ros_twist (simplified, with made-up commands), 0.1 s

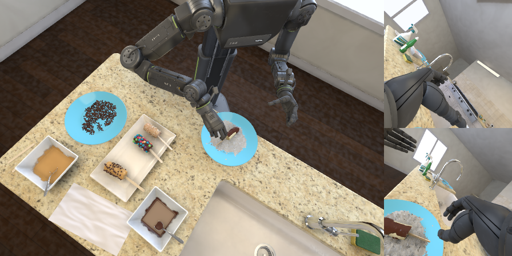R 464 -196 127, 30 27 -92, 89 26 37, 28, tips 13 19 104, 20 60 105, 5 60 105, -8 34 56, -18 33 50. L 460 26 225, 45 -88 13, -88 -46 -9, 81, tips 13 10 103, 18 -89 104, 3 -89 105, -11 -90 102, -24 -88 86. Camera 712 -442 870, -36 17 -92, 23 97 10

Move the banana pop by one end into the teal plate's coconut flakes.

finished: true
